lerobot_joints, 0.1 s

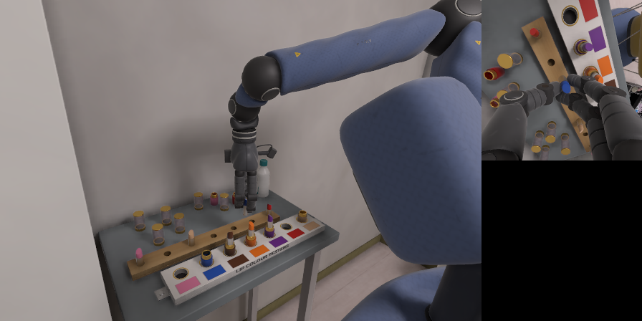R joints 147 22 -113 120 -63 46 26, 544 -12 97, -2 -1 -100, -95 30 2, 0, tips 0 -11 175, 15 17 178, -15 0 174. Torso joints 316. Base. Camera -24 258 469, 85 -39 -37, -41 -91 2
{"j1.pos": 147.3, "j2.pos": 22.0, "j3.pos": -113.3, "j4.pos": 120.5, "j5.pos": -62.7, "j6.pos": 46.2, "j7.pos": 25.7, "grip.pos": 0, "thumb_x.pos": 0.0, "thumb_y.pos": -11.1, "thumb_z.pos": 174.5, "index_x.pos": 15.2, "index_y.pos": 17.3, "index_z.pos": 178.1, "middle_x.pos": -15.2, "middle_y.pos": 0.3, "middle_z.pos": 173.6, "t1.pos": 316.1, "forward.pos": 0.0, "left.pos": 0.0, "turn_left.pos": 0.0}

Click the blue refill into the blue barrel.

{"j1.pos": 147.4, "j2.pos": 19.1, "j3.pos": -110.0, "j4.pos": 119.7, "j5.pos": -62.2, "j6.pos": 48.8, "j7.pos": 29.7, "grip.pos": 0, "thumb_x.pos": 0.0, "thumb_y.pos": 4.2, "thumb_z.pos": 167.2, "index_x.pos": 15.2, "index_y.pos": -3.6, "index_z.pos": 170.0, "middle_x.pos": -15.2, "middle_y.pos": -5.7, "middle_z.pos": 170.7, "t1.pos": 316.7, "forward.pos": -0.2, "left.pos": 0.0, "turn_left.pos": 0.0}
